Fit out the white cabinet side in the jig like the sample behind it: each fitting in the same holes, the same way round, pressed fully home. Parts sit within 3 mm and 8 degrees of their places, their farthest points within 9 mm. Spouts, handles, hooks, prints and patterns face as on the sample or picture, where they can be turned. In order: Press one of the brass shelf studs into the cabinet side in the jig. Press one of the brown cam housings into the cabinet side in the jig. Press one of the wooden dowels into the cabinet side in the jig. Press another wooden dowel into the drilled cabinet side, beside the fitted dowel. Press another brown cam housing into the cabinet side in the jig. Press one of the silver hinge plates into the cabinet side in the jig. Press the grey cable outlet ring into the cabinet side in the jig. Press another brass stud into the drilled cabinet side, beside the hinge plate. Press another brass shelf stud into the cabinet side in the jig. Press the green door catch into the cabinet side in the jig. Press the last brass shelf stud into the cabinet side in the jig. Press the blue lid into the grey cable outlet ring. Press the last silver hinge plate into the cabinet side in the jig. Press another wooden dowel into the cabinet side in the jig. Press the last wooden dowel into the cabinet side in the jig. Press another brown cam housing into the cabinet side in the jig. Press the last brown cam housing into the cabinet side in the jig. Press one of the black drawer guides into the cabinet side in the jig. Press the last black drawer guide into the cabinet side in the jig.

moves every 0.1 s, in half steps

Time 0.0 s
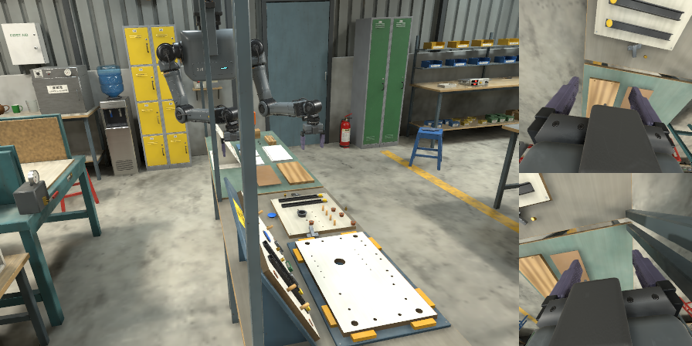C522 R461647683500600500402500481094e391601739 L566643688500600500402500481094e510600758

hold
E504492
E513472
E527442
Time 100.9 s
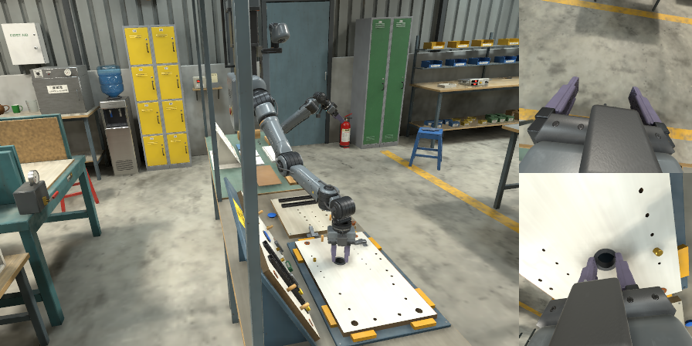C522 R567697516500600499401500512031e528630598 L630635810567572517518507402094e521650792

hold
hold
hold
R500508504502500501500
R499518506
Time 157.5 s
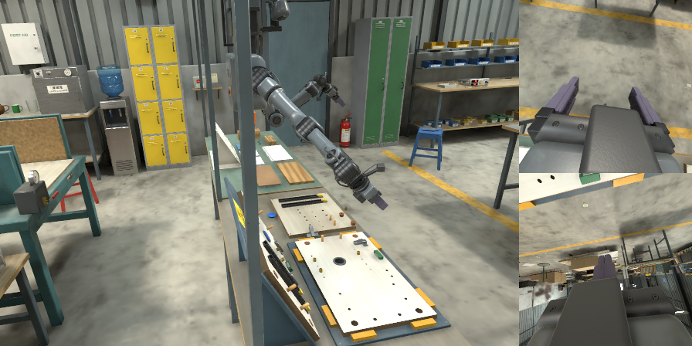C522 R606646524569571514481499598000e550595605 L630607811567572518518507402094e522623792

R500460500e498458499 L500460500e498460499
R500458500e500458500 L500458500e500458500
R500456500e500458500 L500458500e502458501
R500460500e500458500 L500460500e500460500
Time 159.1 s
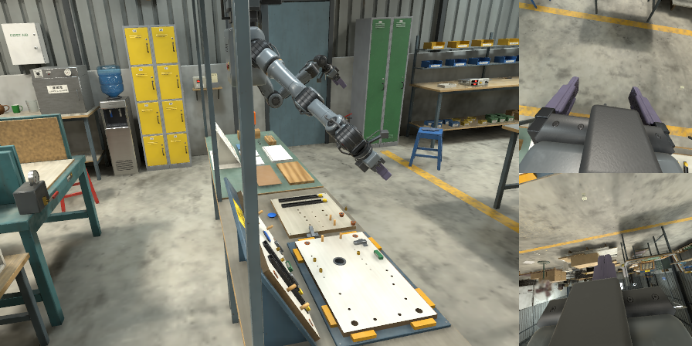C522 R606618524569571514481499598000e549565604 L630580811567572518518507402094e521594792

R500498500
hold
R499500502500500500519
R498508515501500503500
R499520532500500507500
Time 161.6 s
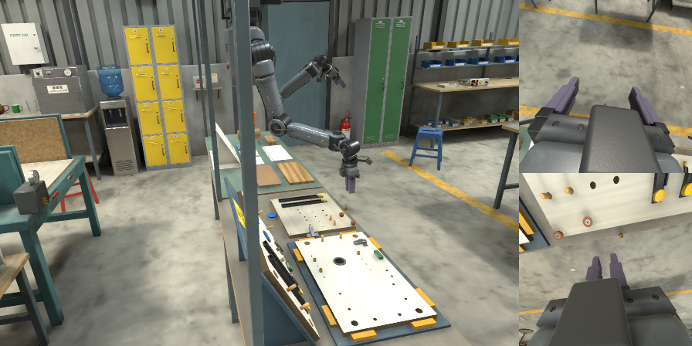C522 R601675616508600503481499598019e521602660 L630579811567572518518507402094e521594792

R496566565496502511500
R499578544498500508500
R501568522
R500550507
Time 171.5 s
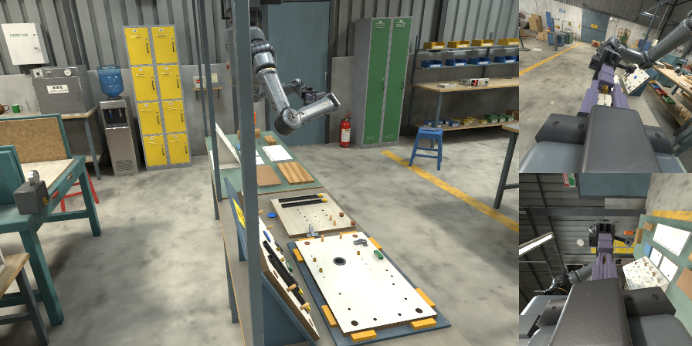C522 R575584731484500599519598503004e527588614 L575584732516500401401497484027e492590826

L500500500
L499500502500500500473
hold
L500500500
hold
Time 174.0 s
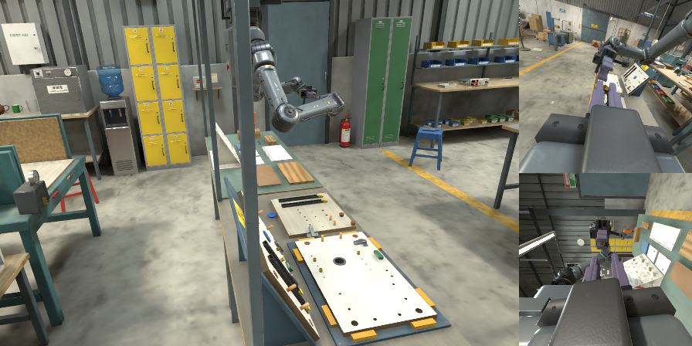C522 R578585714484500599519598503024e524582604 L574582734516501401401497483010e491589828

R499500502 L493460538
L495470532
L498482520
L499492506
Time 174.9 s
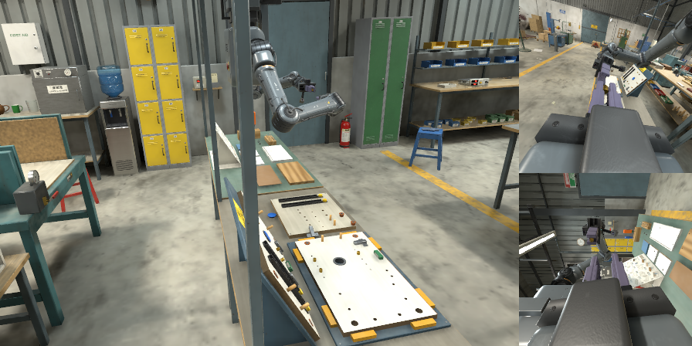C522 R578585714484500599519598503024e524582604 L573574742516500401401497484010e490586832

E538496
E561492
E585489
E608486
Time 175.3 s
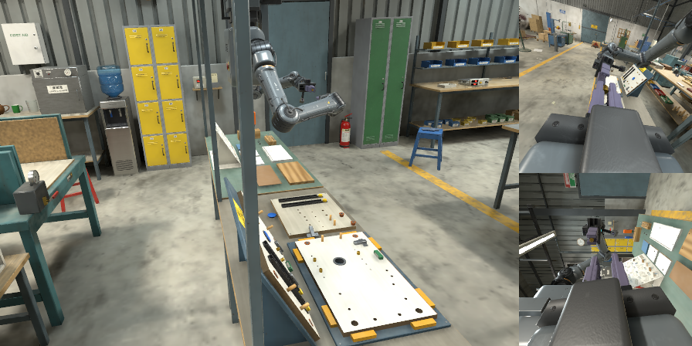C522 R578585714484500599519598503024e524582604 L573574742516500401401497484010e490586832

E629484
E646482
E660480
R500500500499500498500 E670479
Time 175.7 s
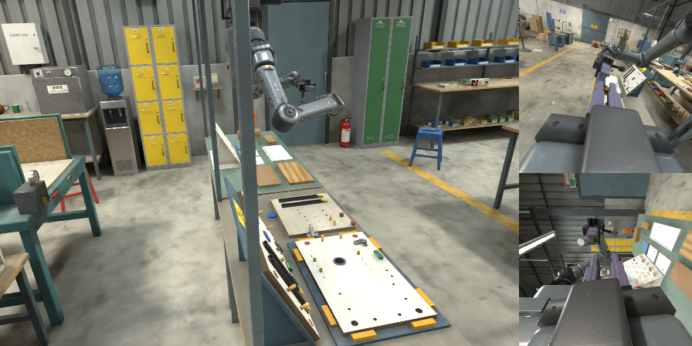C522 R578585714484500599519598503024e524582604 L573574742516500401401497484010e490586832

E677478
E679478
E677478
E671479
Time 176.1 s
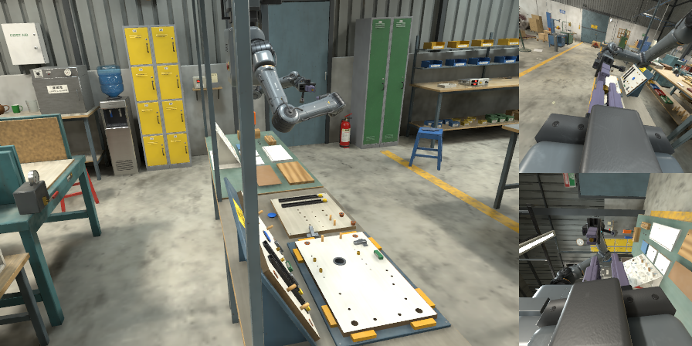C522 R578585714484500599520598503024e524581604 L573574742516500401401497484010e490586832

E662480
E648481
E631483
E611486
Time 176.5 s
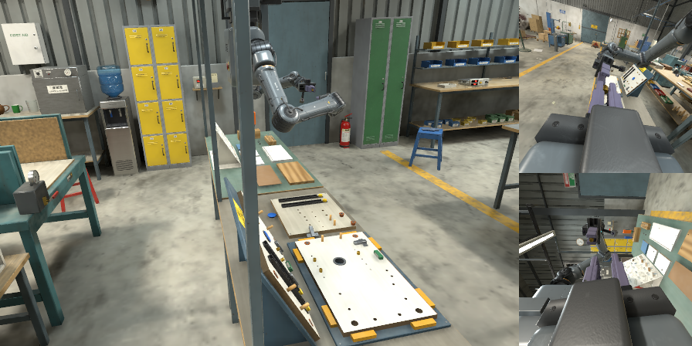C522 R578585714484500599520598503024e524581604 L573574742516500401401497484010e490586832

E589489
E565492
E539495
hold
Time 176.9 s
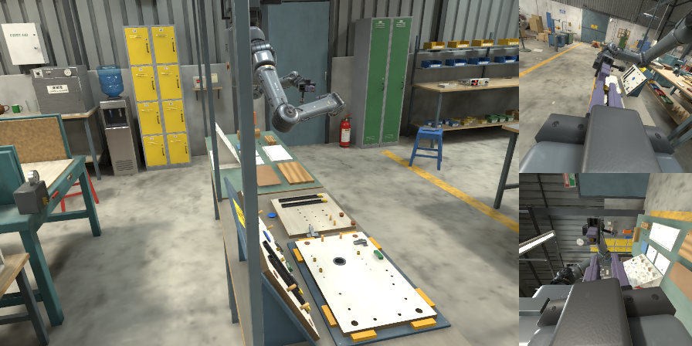C522 R578585714484500599520598503024e524581604 L573574742516500401401497484010e490586832

hold
hold
hold
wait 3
B500501502
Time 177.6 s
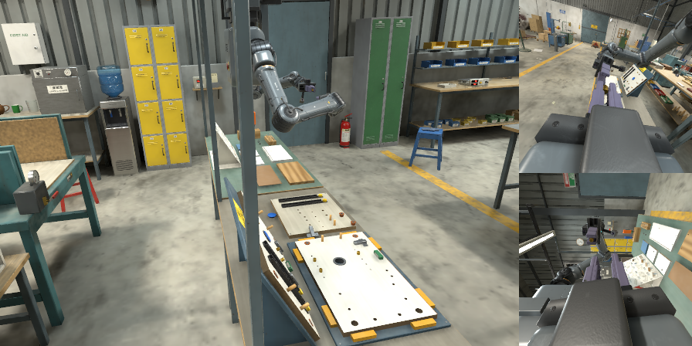C522 R578585714484500599520598503024e524581604 L573574742516500401401497484010e490586832

B499502507
B498504513
B497505519
B496507524
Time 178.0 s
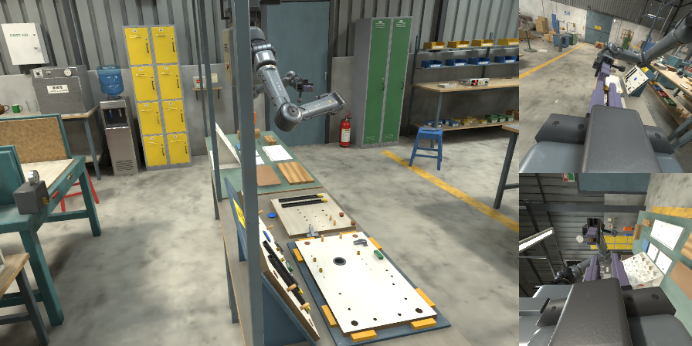C522 R577585719480500598520598504024e527581607 L571574747520500402402497480010e485586834

B494509530
B494510535
B493512541
B492513546
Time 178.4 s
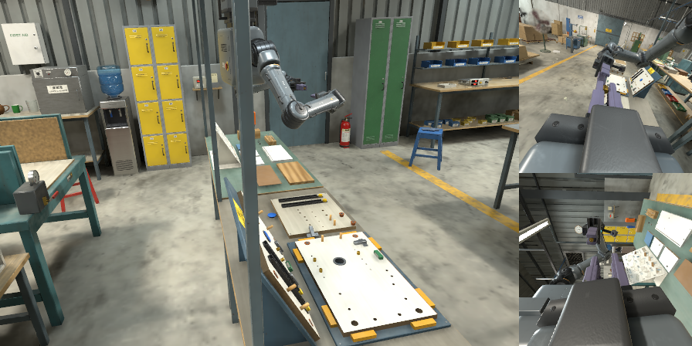C522 R572584735468500595519598506024e535581616 L563574762532500405405497468010e469586837

B491514551
B491515555
B490517559
B489518563
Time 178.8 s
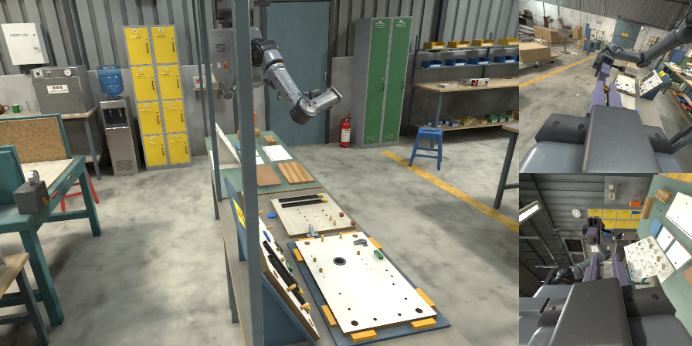C522 R563584754454500589518598509024e546581633 L550574779546500411411497454010e443586839

B488519567
B487520570
B487521573
B486521576
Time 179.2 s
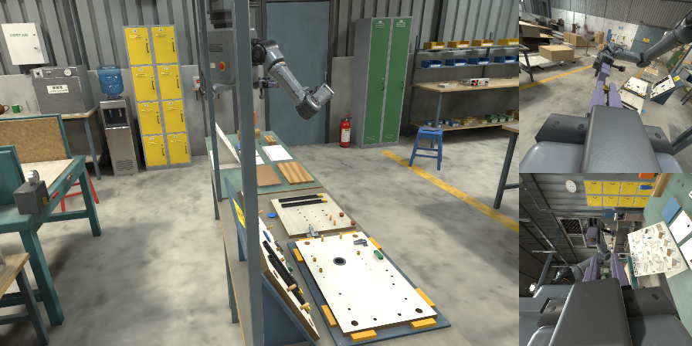C522 R543585781434500575515598513024e555581656 L525574803566501425425497434010e411586836

B486521578
B485522580
B485523582
B485523583
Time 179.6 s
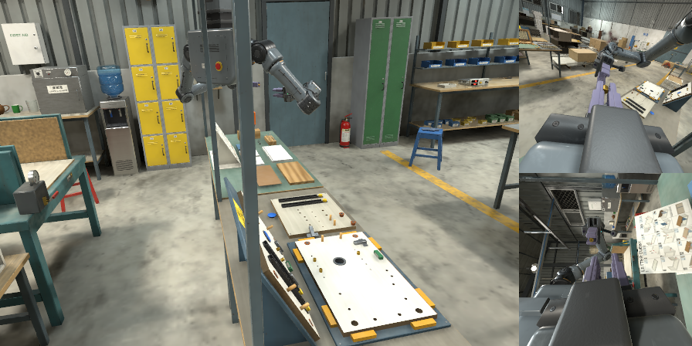C522 R521585800419500559512598516024e559581684 L498574817581501441441497419010e375586823

B485523584
B485523584
B485524584
B485524584
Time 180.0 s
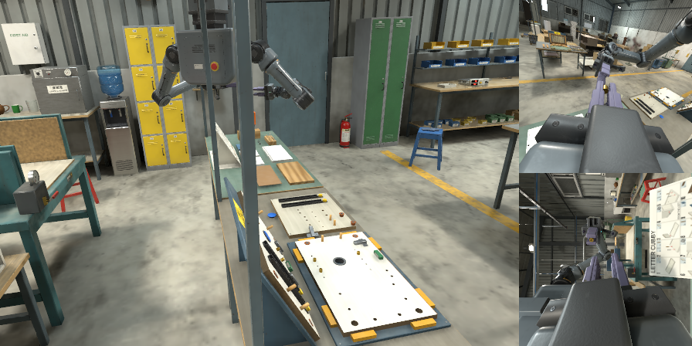C522 R485585818406500533507598519024e556581714 L458574827594501467467497406010e343586801

B485523583
B485522582
B485522580
B486522578
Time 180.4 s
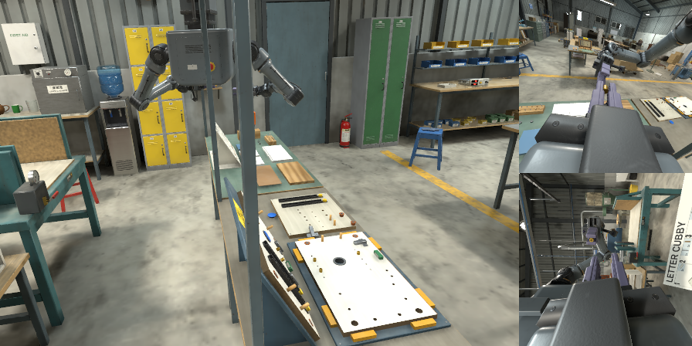C522 R451585824400500509502598520024e546581742 L422574826600501492492497400010e317586772

B487521575
B487520572
B487520570
B488519566
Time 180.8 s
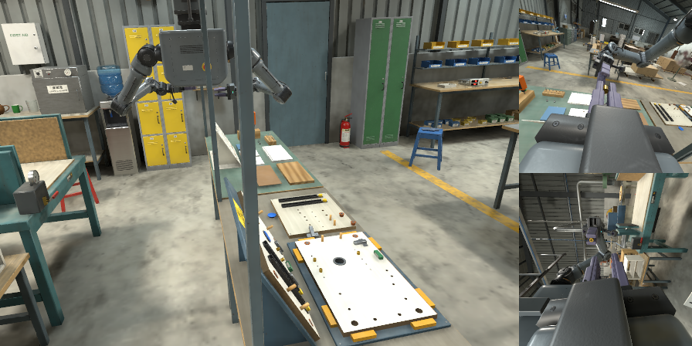C522 R421585822401500487498598520024e531581763 L392574818599501514514497401010e301586741

B489517562
B490516558
B491515554
B492514549
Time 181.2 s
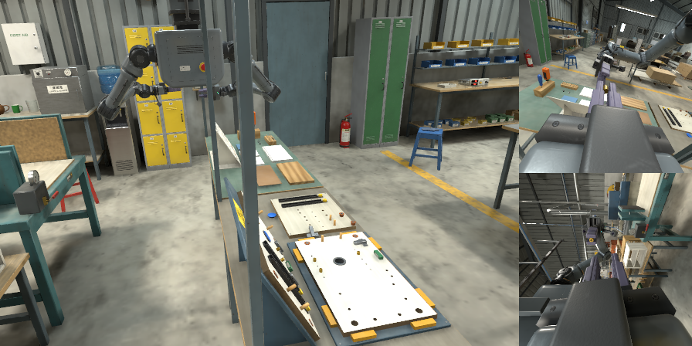C522 R400585817404500471495598519024e516581778 L372574809596501529529497404010e294586715

B492513544
B493511539
B494510534
B495508529
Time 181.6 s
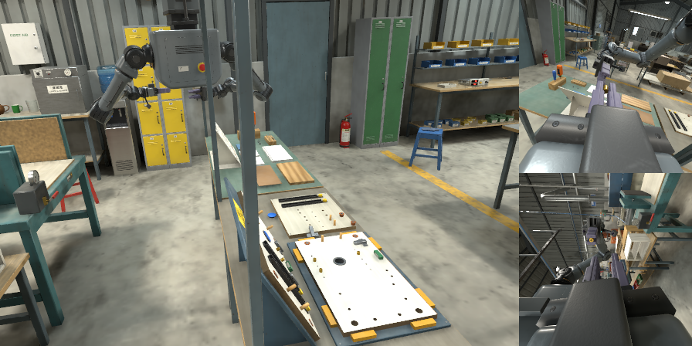C522 R383585810409500459492598519024e504581786 L357574798591500542542497409010e292586696

B496506523
B497505517
B499504511
B500502506
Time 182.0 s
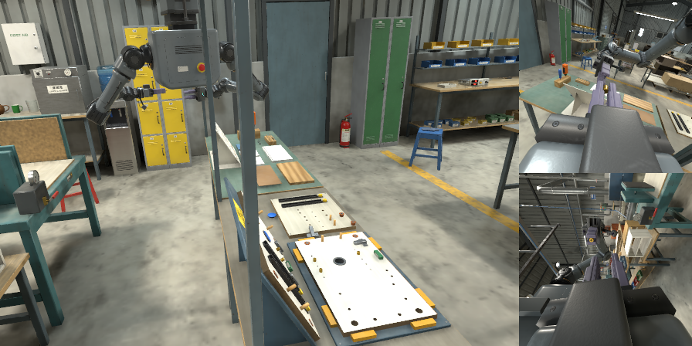C522 R377585807411500454491598518024e498581789 L351574794589501546546497411010e291586687

hold
hold
hold
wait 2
B500501503
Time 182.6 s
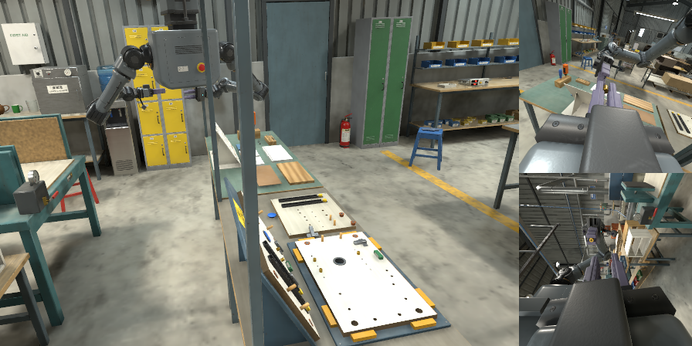C522 R377585807411500454491598518024e498581790 L351574794589500546546497411010e291586687

B500502508
B500504514
B500505520
B500507525
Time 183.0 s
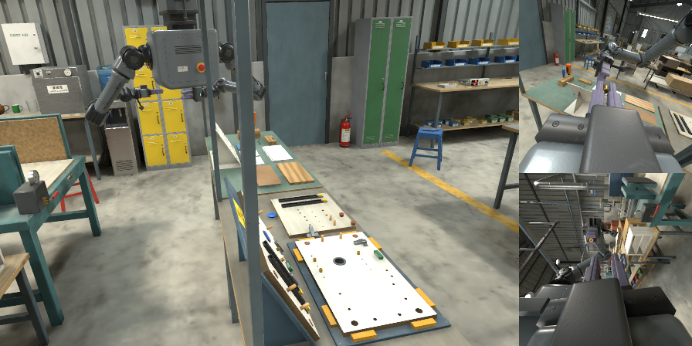C522 R372585805413500451490598518024e494581793 L347574791587500549549497413010e291586682

B499508530
B499509534
B500511539
B500512545
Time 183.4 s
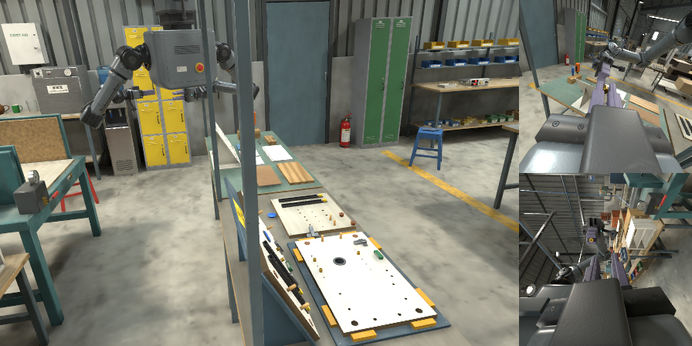C522 R359585799418501442489598517024e481581800 L336574783581500558558497419010e292586668

B499513550
B499514553
B499516557
B499517562
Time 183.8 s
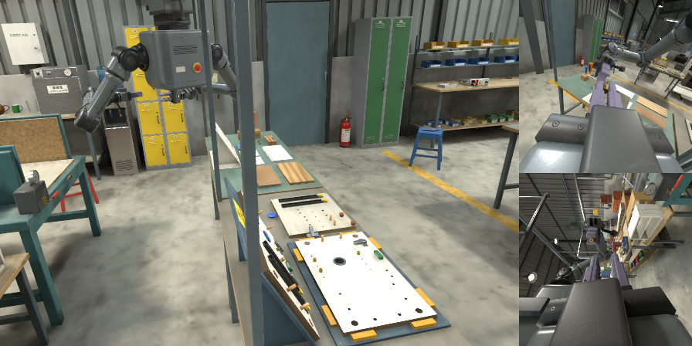C522 R343585789427500431486598515024e461581808 L322574770572500569569497428010e295586647

B498518565
B498518568
B498519571
B499520575
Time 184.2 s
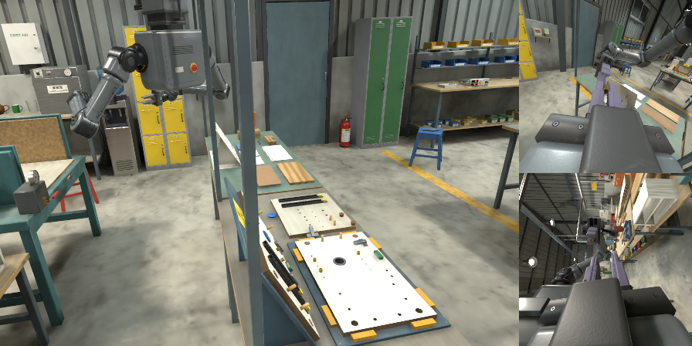C522 R320585768445500416483598511024e434581813 L304574744554500584584497446010e305586621

B499521577
B498521579
B497521580
B498522582
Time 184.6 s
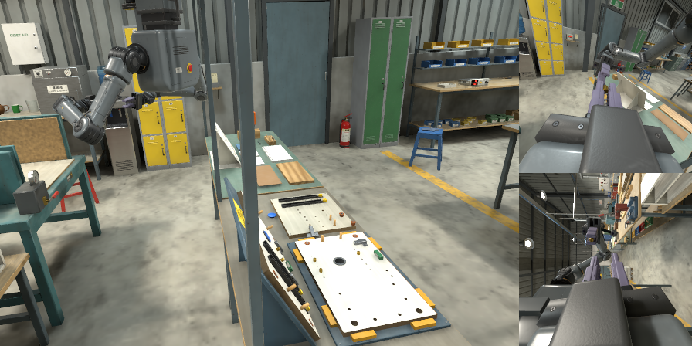C522 R302585741467500406481598507024e401581812 L292574714533501595595497468010e323586595

B498522583
B498523584
B498523584
B498523585
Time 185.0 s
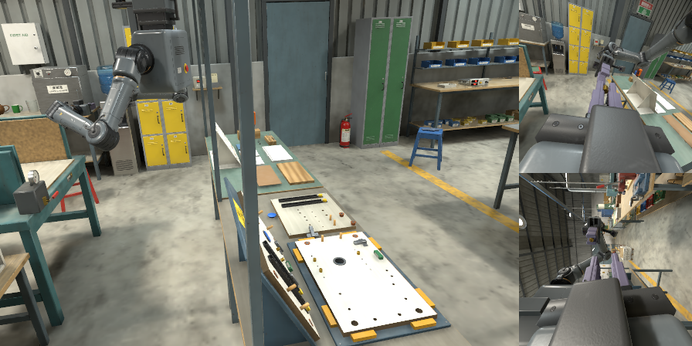C522 R291585712489500401480598503024e368581802 L288574684510501599599497490010e348586572

B498522585
B498522584
B498522582
B498522581
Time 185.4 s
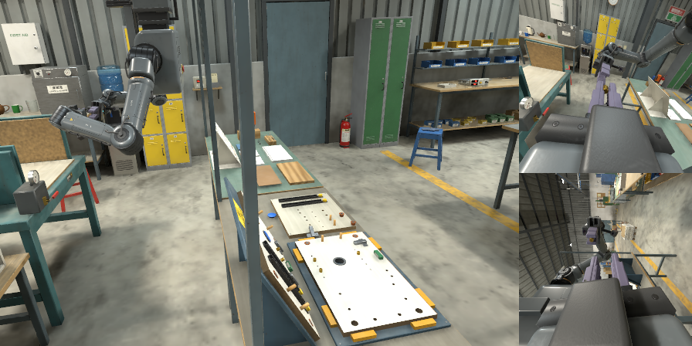C522 R287585673518500402480598497024e338581784 L293574645481501598598497519010e378586557

B498522579
B498521577
B498520575
B498519573
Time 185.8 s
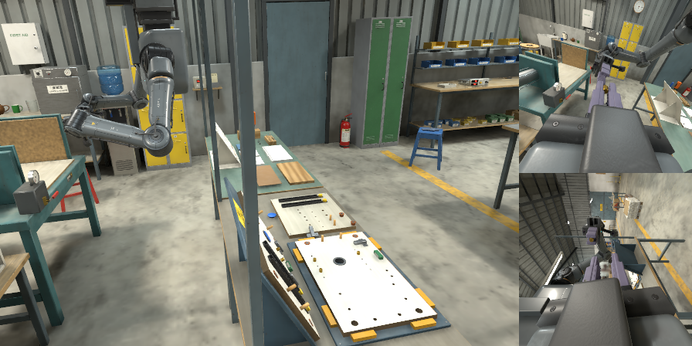C522 R293585641541500409481598492024e316581761 L305574615458501591591497542010e409586550

B498518569
B499518566
B499517562
B499516558
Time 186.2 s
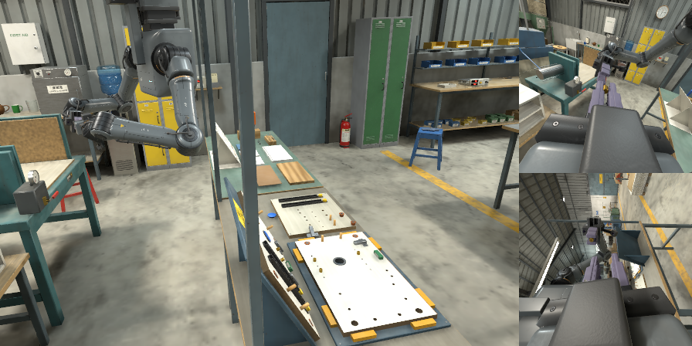C522 R304585615559500419483598488024e302581738 L321574592441501580580497559010e436586550

B499515555
B499513551
B499512546
B500511540
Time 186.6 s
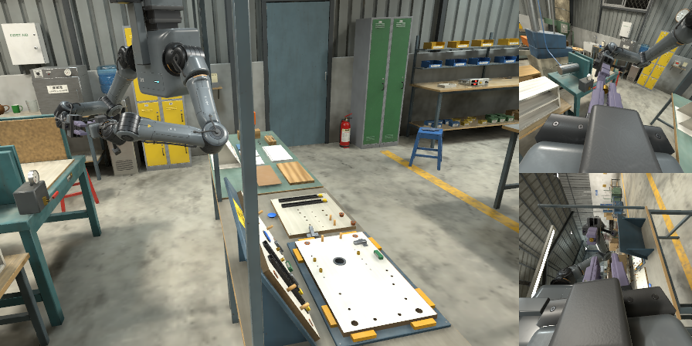C522 R314585599570500429485598486024e294581718 L334574579430501571571497570010e456586554

B500510536
B500508531
B499507526
B499506520
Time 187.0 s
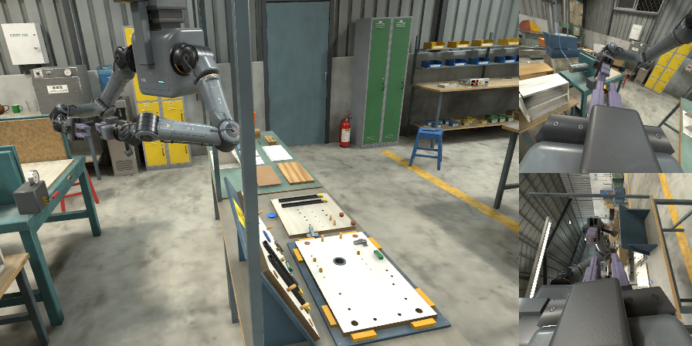C522 R323585588577500436487598485024e291581705 L345574570423501563563497577010e468586558

B500504515
B500502510
hold
hold
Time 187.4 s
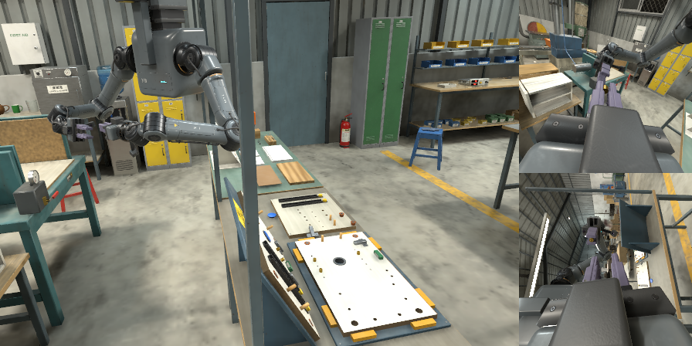C522 R327585584580500440487598484024e290581701 L350574567420500560560497580010e472586559

hold
hold
hold
B498502500
B492511501
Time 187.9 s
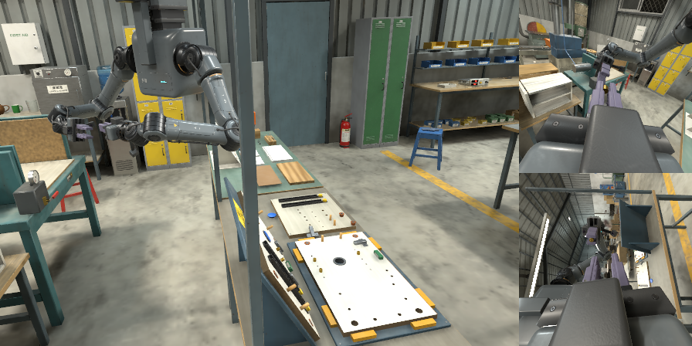C522 R327584585580501439487598484024e291581701 L350574567420500560560497580010e472586559

B484521501
B480526501
B483522501
B492510501
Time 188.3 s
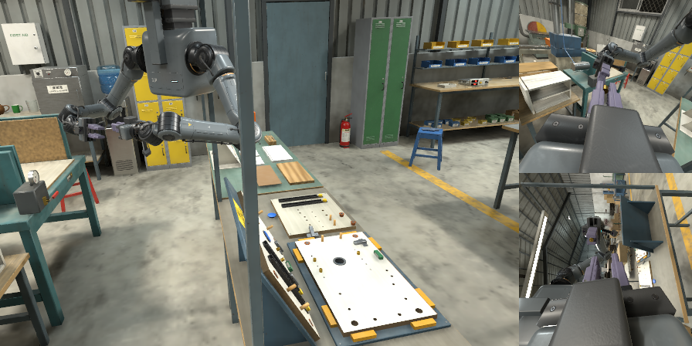C522 R340585584580500440488598484024e303581701 L363574567420501560560497580010e485586559

hold
hold
hold
hold
